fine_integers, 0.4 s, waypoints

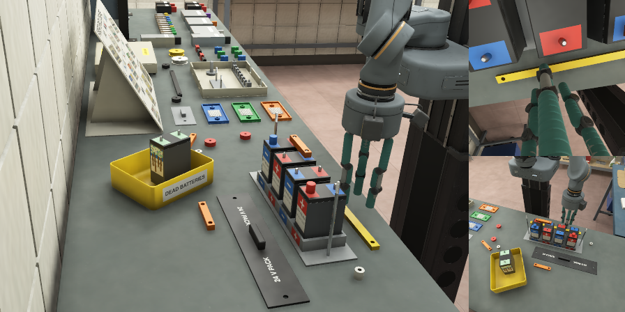R 352 382 57, 1 -1 -100, 58 -82 1, 39. Camera 779 1178 561, -20 -87 -45, -98 21 4
35234,38151,5711,29870,9481,72,3879

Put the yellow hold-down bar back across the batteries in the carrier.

35199,38170,1479,30081,8975,-55,3882
